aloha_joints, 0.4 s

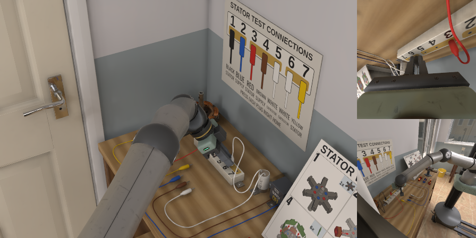R joints 56 68 22 54 117 -67 -73, 446 -608 868, -34 -49 -81, 82 -57 0, 10. Torso joints 528. Camera -467 28 1859, 71 -37 -60, -47 -88 -2
[0.970, 1.191, 0.385, 0.934, 2.036, -1.171, -1.273, 0.09, 0.528]

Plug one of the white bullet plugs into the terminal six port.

[0.977, 1.185, 0.394, 0.939, 2.045, -1.173, -1.283, 0.00, 0.527]
